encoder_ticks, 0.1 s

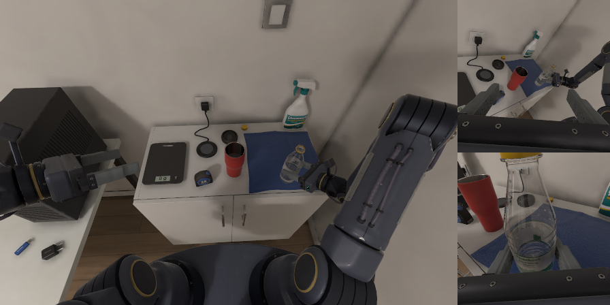R joints 20 46 -30 119 99 73 6, 451 -270 89, 71 60 -37, 64 -77 0, 60. L joints 27 -29 -9 129 49 76 100, 293 209 399, 54 -75 -38, -62 -66 43, 110. Torso joints 540. Camera 45 -4 745, 60 -3 -80, -5 -100 0
2281,2574,1711,3407,3179,2875,2119,60,2356,1723,1948,3511,2607,2917,3186,110,540

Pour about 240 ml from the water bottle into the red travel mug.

2281,2573,1711,3407,3179,2875,2119,50,2356,1723,1948,3511,2607,2917,3186,110,540
